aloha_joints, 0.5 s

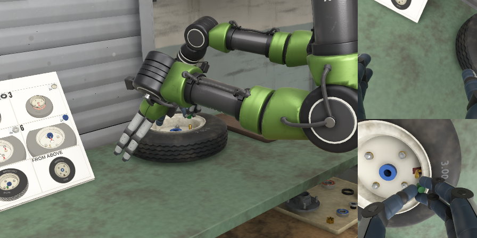R joints -20 23 76 -13 -61 -162, 648 -45 124, -1 -2 -100, -100 -6 1, 0, tips 0 -8 145, 12 11 147, -12 3 145. L joints 13 -15 115 52 -68 78, 509 220 152, 58 0 -81, 28 -94 20, 126, tips 0 76 145, 12 -74 147, -12 -74 146. Torso joints 784. Base. Camera -344 849 505, 72 -63 -29, -66 -75 -4
[0.230, -0.259, 2.015, 0.906, -1.187, 1.359, 1.00, 0.000, 0.076, 0.145, 0.012, -0.074, 0.147, -0.012, -0.074, 0.146, -0.340, 0.402, 1.318, -0.220, -1.059, -2.826, 0.00, 0.000, -0.008, 0.145, 0.012, 0.011, 0.147, -0.012, 0.003, 0.145, 0.784, 0.000, 0.000, 0.000]

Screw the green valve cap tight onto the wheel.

[0.230, -0.259, 2.016, 0.906, -1.187, 1.359, 1.00, 0.000, 0.076, 0.145, 0.012, -0.074, 0.147, -0.012, -0.074, 0.147, -0.331, 0.392, 1.318, -0.156, -1.019, -2.900, 0.00, 0.000, -0.006, 0.144, 0.012, 0.005, 0.145, -0.012, 0.003, 0.145, 0.784, 0.000, 0.000, 0.000]
